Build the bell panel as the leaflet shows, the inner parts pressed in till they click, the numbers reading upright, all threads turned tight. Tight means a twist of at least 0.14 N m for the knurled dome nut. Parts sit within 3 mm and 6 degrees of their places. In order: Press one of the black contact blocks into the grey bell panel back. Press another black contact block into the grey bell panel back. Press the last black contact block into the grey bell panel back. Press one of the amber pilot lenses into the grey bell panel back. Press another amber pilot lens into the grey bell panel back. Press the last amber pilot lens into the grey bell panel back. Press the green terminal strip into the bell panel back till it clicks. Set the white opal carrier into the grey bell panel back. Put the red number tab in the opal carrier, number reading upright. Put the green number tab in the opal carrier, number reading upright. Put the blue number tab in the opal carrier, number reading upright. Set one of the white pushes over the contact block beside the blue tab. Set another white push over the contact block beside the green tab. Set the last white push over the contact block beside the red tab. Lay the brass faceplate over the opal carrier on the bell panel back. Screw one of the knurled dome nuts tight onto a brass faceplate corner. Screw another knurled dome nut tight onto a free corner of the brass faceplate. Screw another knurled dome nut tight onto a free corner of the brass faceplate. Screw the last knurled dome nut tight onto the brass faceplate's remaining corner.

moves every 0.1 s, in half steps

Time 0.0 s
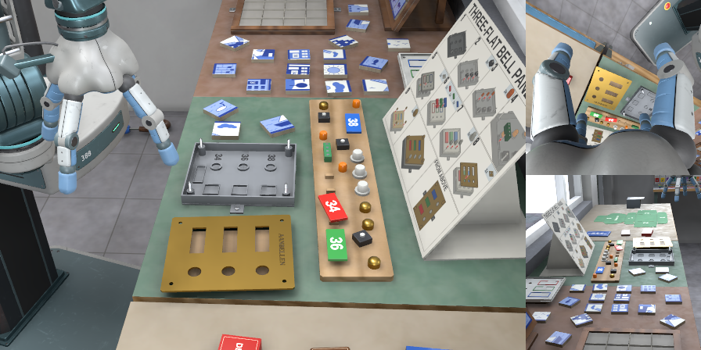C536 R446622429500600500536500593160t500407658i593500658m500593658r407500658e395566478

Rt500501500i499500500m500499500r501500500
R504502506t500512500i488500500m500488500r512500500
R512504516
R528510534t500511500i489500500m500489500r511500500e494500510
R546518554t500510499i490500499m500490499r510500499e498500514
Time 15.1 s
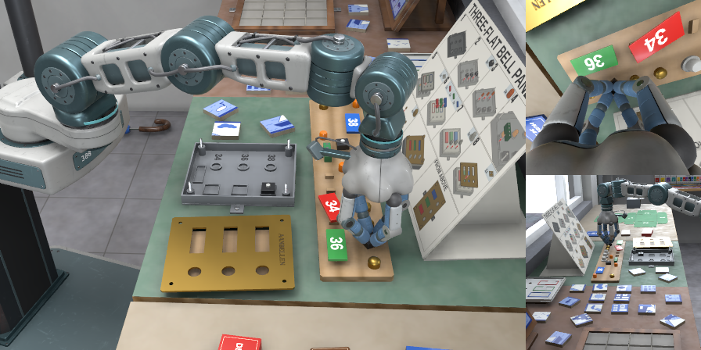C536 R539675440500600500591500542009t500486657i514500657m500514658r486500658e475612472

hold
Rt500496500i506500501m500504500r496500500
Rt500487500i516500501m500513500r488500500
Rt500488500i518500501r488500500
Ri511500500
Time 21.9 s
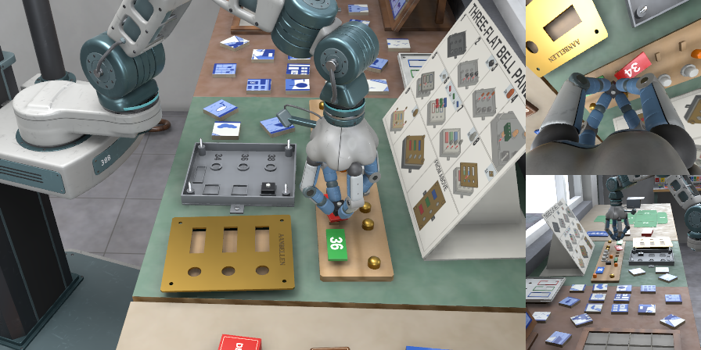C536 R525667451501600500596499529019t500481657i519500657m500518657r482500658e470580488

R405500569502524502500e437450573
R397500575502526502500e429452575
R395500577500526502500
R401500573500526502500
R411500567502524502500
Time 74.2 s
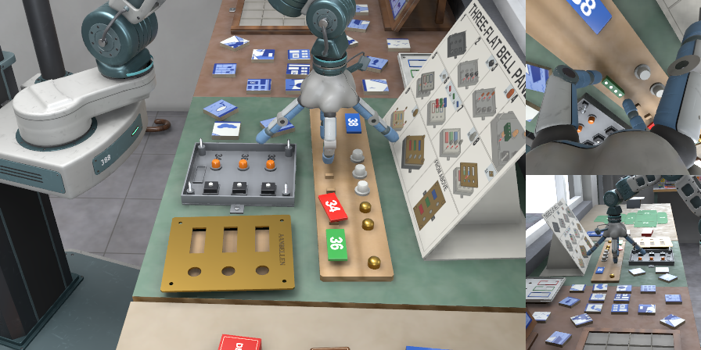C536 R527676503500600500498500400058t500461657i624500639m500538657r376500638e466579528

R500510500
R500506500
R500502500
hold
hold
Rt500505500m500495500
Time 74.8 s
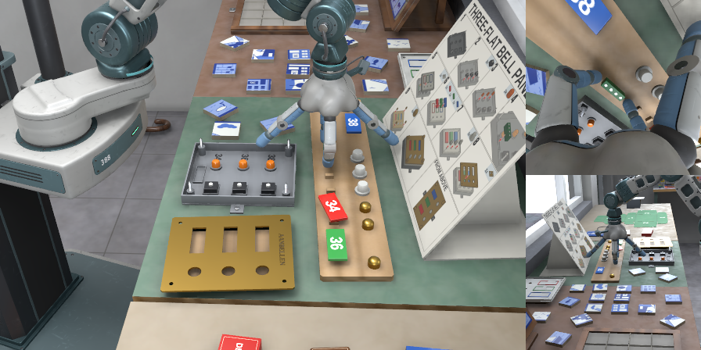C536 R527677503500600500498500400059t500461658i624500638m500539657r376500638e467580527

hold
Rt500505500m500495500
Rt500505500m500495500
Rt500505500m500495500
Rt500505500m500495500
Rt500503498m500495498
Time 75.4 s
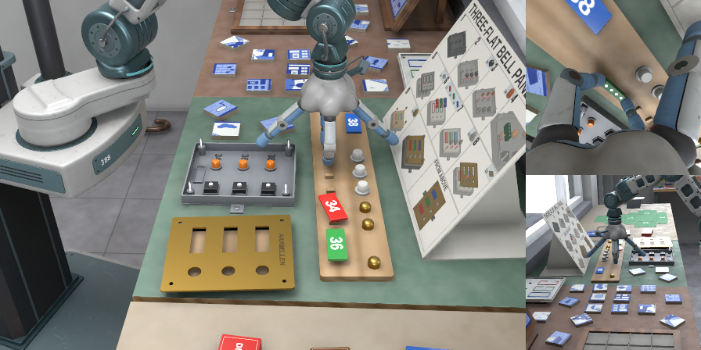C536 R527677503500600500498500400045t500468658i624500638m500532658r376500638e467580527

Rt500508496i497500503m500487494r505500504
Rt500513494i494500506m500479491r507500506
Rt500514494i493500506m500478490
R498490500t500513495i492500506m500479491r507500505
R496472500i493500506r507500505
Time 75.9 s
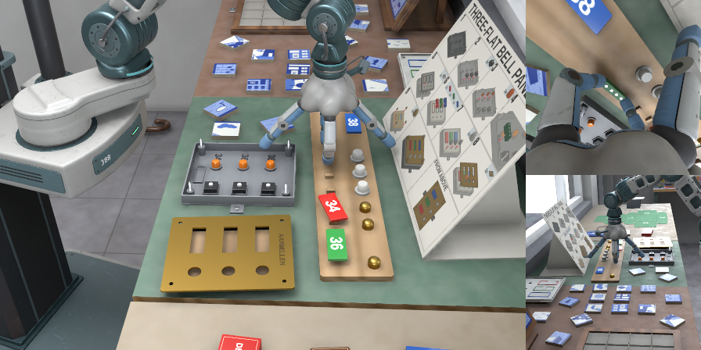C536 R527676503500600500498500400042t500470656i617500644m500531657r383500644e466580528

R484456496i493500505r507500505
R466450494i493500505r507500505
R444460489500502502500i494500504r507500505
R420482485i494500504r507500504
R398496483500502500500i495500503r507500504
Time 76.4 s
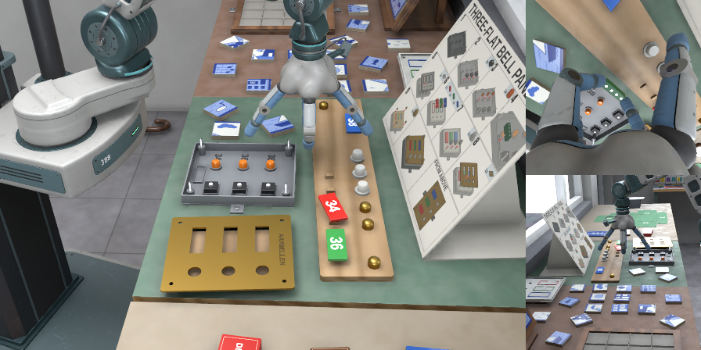C536 R515667501500600500497500400042t500470656i608500651m500531657r393500651e456573530

R382500479500502500500r507500504
R374498479500502502500r507500504
R372500477500502502500i498500501
R378502479500502502500
R388506481500502502500i498500501
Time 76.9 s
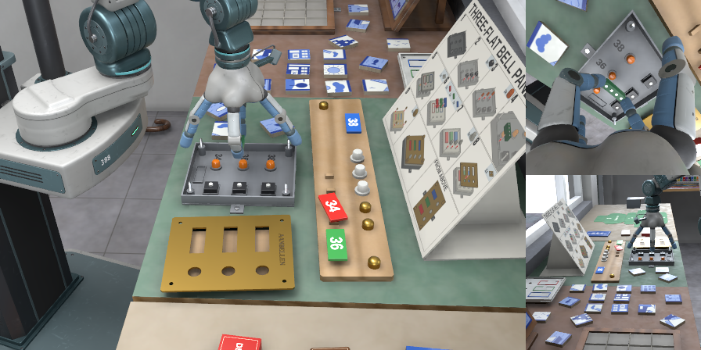C536 R483667495501600500495500400042t500470656i604500653m500531657r402500656e435566537

R410520483500502502500
R432538487i498500501
R456542490500502502500
R478532496
R492520498i498500501
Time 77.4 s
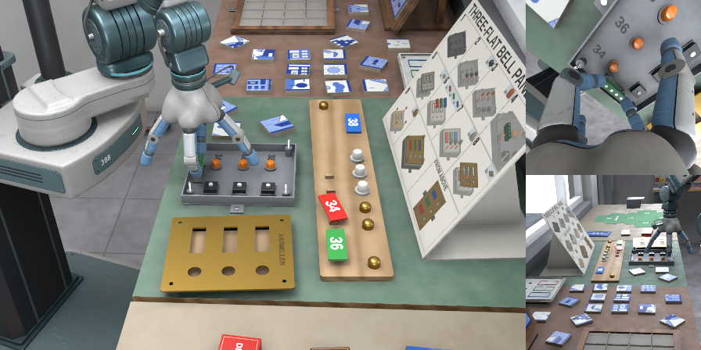C536 R466675492501600500494500400042t500470656i602500654m500531657r402500656e432566538

hold
R500504500
hold
hold
hold
R500504502
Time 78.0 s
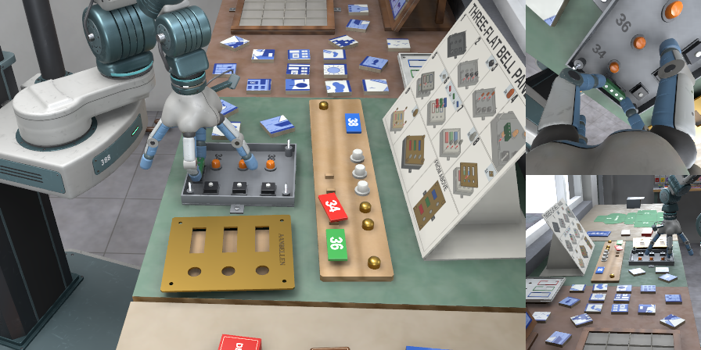C536 R466676492500600500494500400042t500470656i600500655m500531657r402500656e433566537

R500508502
R500510502
R500508502
R500508500
R500506500
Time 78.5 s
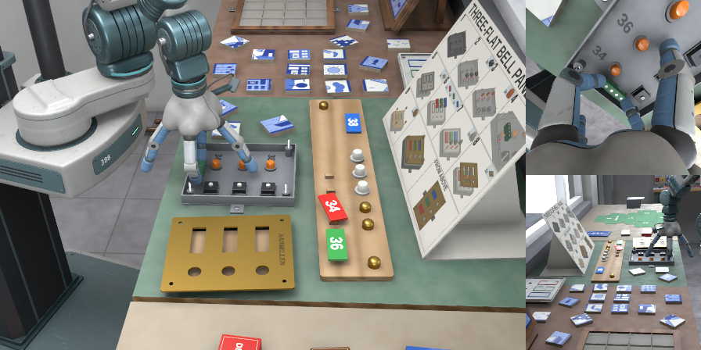C536 R466678492500600500494500400042t500470656i600500655m500531657r402500656e433566536

hold
hold
R502500502
R504498502
R502498500
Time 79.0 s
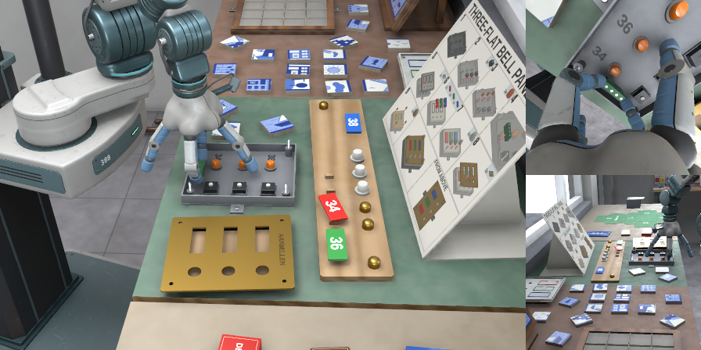C536 R466678493500600500494500400042t500470656i600500655m500531657r402500656e433566536

R502500496
R498500496t500511496i498500500m500477490
R496500498
R496500502
R500500504t500512496i499500501m500478490
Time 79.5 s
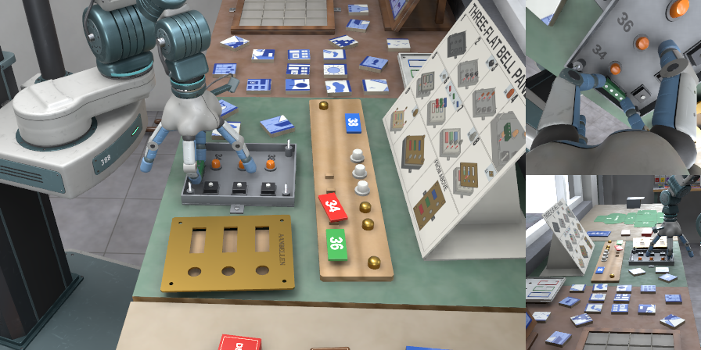C536 R466678492501600500494500400042t500470656i598500655m500531657r402500656e433566536

R502500504
R504500502
R504500500
R502502498
R498502498
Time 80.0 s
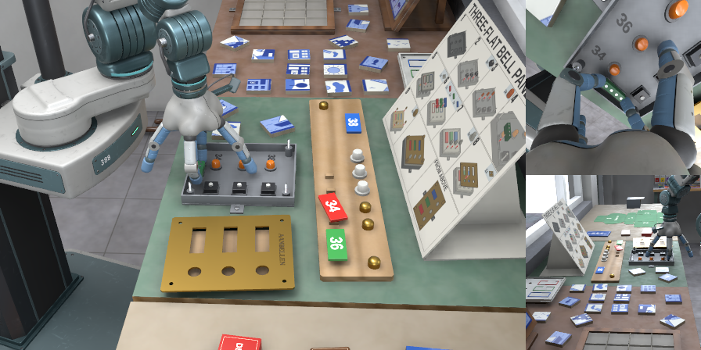C536 R466679492500600500494500400042t500470657i598500656m500531657r402500656e434566536

hold
R498500502
R498500504
R500502502
R502504500
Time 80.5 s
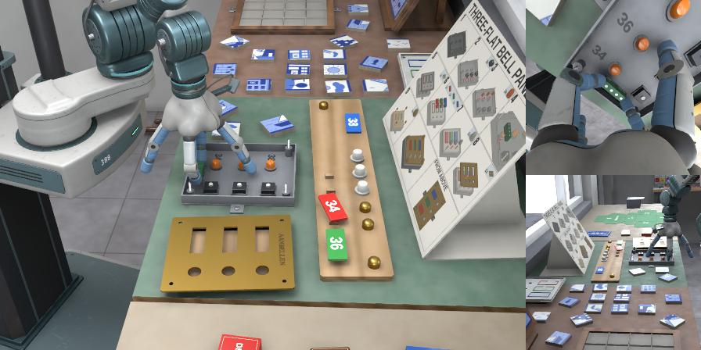C536 R466679492501600500494500400042t500470657i598500656m500531657r402500656e433566536

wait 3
Rt500506498m500489496
Rt500499500m500501500
Rt500498500m500502500
R500500500t500496500m500504500
Rt500493500i508500496m500506500r493500496
Ri515500491m500506500r485500491
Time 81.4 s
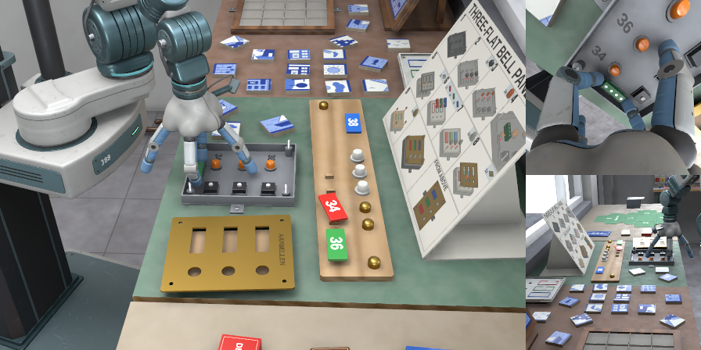C536 R466679493500600500494500400054t500464657i601500655m500536657r399500655e434566536

R500500500i518500488m500504500r480500487
Ri517500488r484500489
R500494500i513500490r488500491
R500486500r492500493
R498478498500504500500i505500496
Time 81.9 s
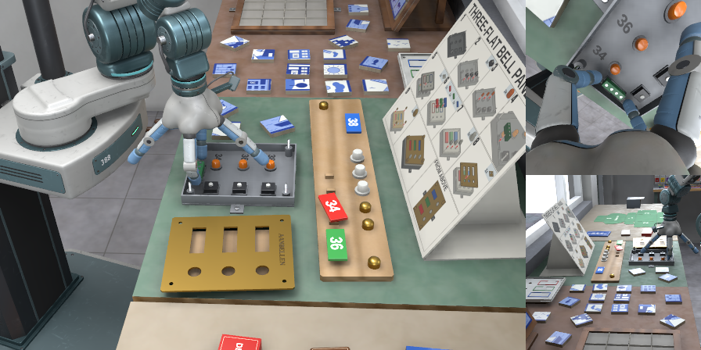C536 R466677493501600500493500400059t500461657i622500640m500539657r379500640e433566537

R496476494500512500500r497500497
R492482486500524500500i502500498
R486492478500540502500r499500499
R480500472500550502500
R480500470500552500500
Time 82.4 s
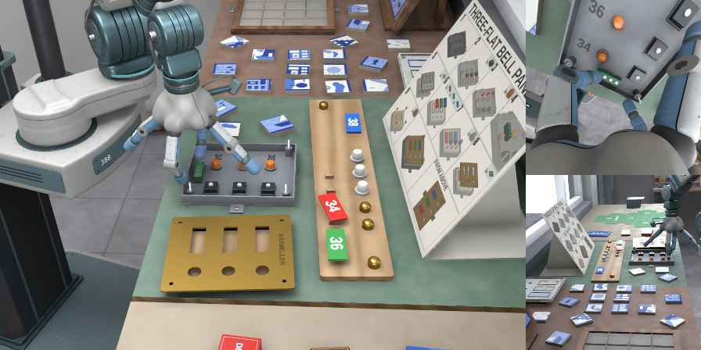C536 R463674487500600500462500408059t500461657i624500638m500539657r376500638e432566537

R482502474500544500500
R488504482500530500500
R494508490500516500500
R498510498500506500500
R500512500
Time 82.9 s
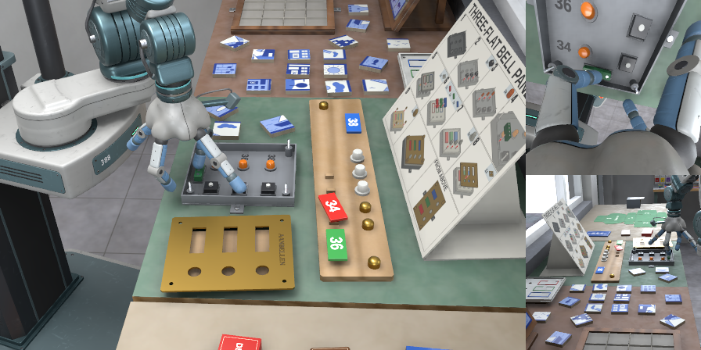C536 R461676484500600500444500417059t500461657i624500638m500539657r376500638e434566534

R500514500
R500518500e502508492
R500522500t500499501
R498522500t500498502
hold
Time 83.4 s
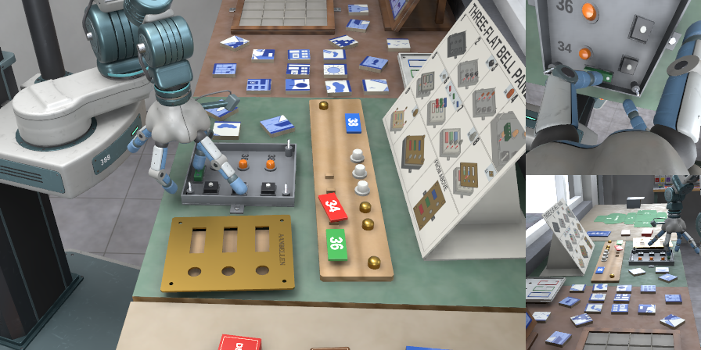C536 R461677484502600502445503417057t500463655i624500638m500539657r376500638e434566533

Rt500497503
Rt500497504
hold
R498514500t500496504
R500502500
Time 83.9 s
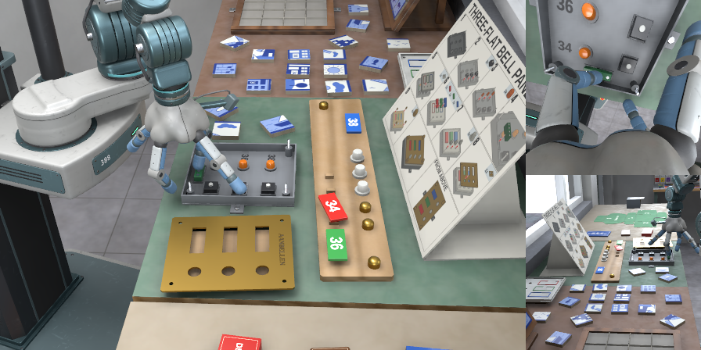C536 R461676484502600502444503417058t500462658i624500638m500539657r376500638e434566533

R500476502t500496503
R500444502
R500430502t500500499
R500444500t500502497
R500468498
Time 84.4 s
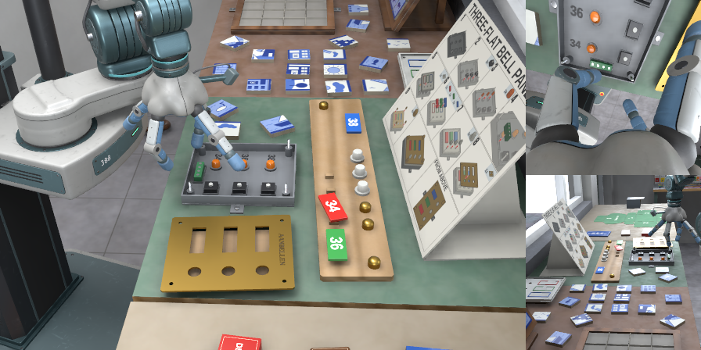C536 R461663484500600500444500417060t500460658i624500638m500539657r376500638e430566541

R500488498
hold
R500500500
hold
B500500502
B498500510
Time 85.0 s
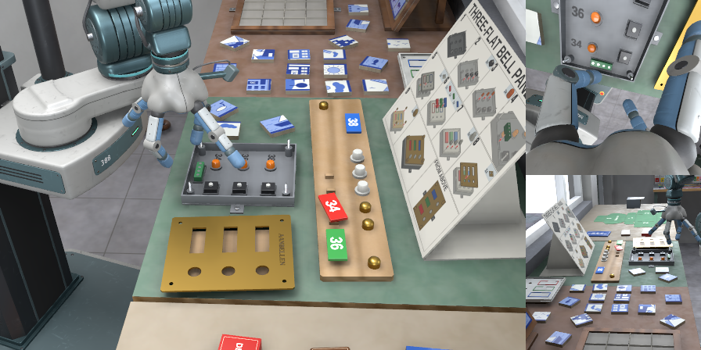C536 R461662484500600500444500417059t500461657i624500638m500539657r376500638e429566541

B496500521
B494500533
B492500543
R500500502 B490500552
R500500502 B489499559
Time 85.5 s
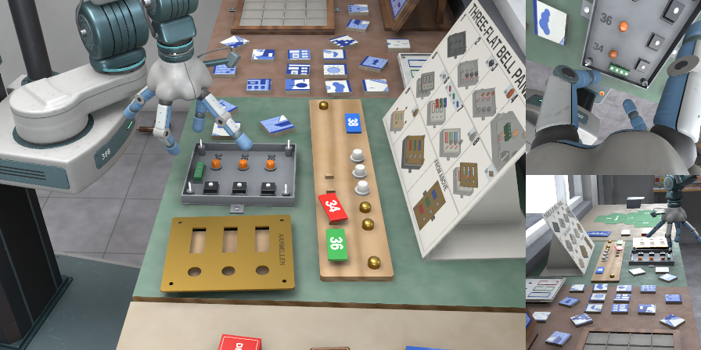C536 R462662496500600500456500410059t500461657i624500638m500539657r376500638e423566549

B488499566
B486499571
B485499575
B485499577
R500500500 B486499578
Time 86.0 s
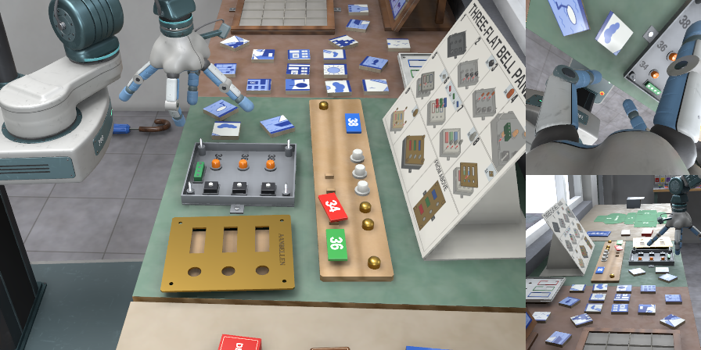C536 R459662522500600500482500402059t500461657i624500638m500539657r376500638e408566561

B486499577
B486499575
B486499570
B488499564
B489499557
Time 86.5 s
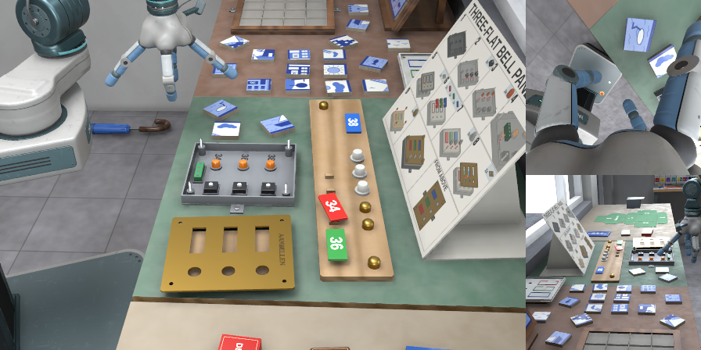C536 R449662545500600500510500400059t500461657i624500638m500539657r376500638e389566569

B490499549
B492499540
B495499529
R502500498 B497500518
R502500498 B498500508
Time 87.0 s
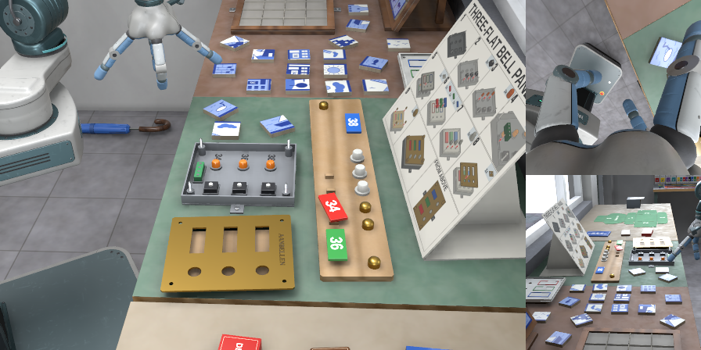C536 R442662556500600500524500403059t500461657i624500638m500539657r376500638e379566571

B504500508
B514500520
B525500537
B534501552
B541502563
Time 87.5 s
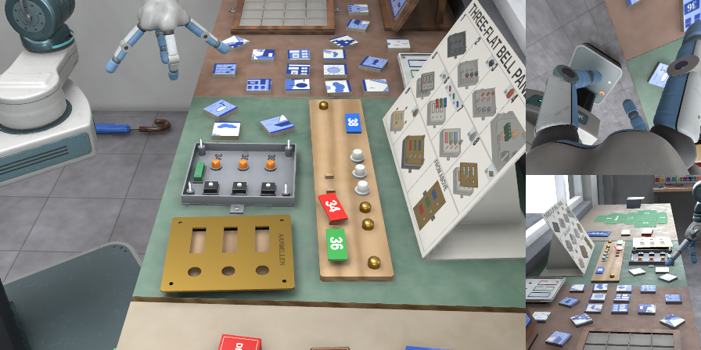C536 R447662568500600500533500406059t500461657i624500638m500539657r376500638e383566577

R500500502 B545503568
B546503569
B545503566
B541502559
B534502549
